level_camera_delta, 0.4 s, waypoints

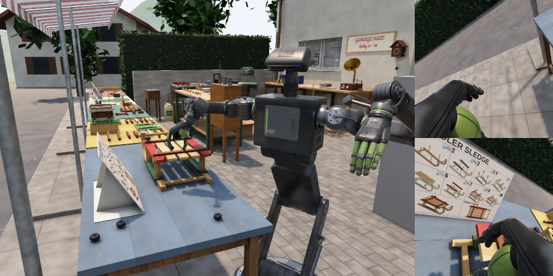R -139 379 1277, 0 100 -1, -97 0 23, 44, tips 15 17 124, 24 76 126, 6 76 125, -10 40 66, -22 39 60. L 444 282 774, 0 100 0, 70 0 72, 96, tips 15 12 123, 21 -106 124, 4 -106 125, -13 -107 122, -28 -104 102. Base. Camera 592, 0 25 97, 100 0 0

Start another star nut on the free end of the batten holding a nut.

R575500384501449499499t500499500i500500500m500501500r500500500l501500500 L500499500500500500500 B500500500
